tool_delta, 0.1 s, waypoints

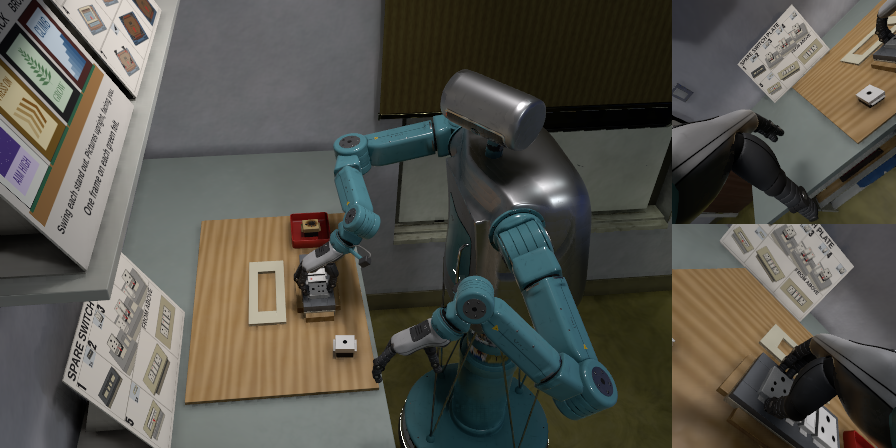R -39 1160 1247, -1 100 1, -100 -1 -8, 40, tips 14 19 124, 21 73 125, 4 73 125. L 147 1037 882, 0 100 0, 99 0 11, 96, tips 15 12 123, 21 -106 124, 4 -106 125. Base. Camera 2048, 0 61 79, 100 -1 0

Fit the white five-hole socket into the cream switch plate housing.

R499499502501500500506t500497500i500504500m500504500 L500499500 B500500500
